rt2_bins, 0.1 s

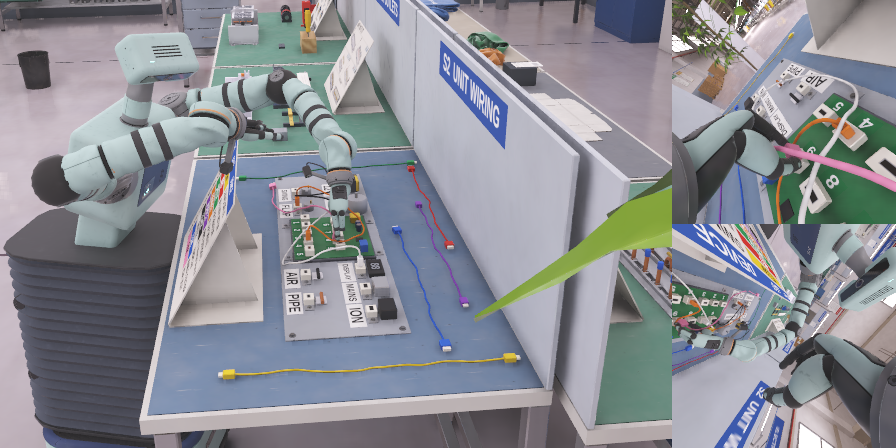R 510 -232 1151, 77 56 -31, -59 80 -4, 20, tips 13 17 104, 13 62 105, 6 37 63. L 609 -61 851, -1 0 -100, -26 97 0, 8, tips 13 -25 104, 13 -53 106, 5 -38 54. Base. Camera 907 -1742 1660, -16 89 -42, 99 17 -2

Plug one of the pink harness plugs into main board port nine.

0 128 128 128 128 128 128 193 128 128 128 128 128 128 128 128 128 128 127 130 128 128 128 255 128 128 128 128 128 128 128 128 128 128 128 128
